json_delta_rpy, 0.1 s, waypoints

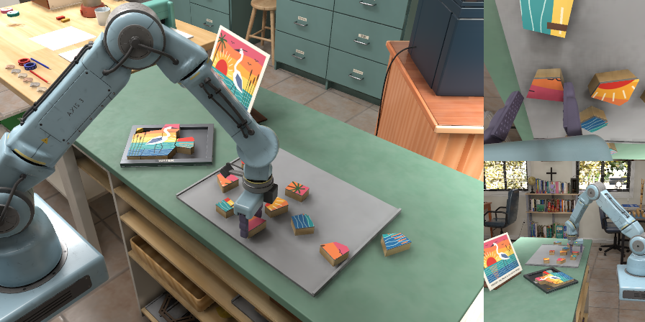R 490 -274 39, 0 0 -100, 96 28 0, 60. Base. Camera -91 -781 754, 58 56 -59, 69 -73 -1

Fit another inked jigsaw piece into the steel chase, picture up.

{"arm": {"position": {"x": 0.0, "y": -0.2, "z": 0.3}, "rotation": {"roll": -0.1, "pitch": 0.0, "yaw": 0.3}, "grip": 0.65}, "base": {"forward": -0.1, "left": 0.3, "turn_left": 0.0}}
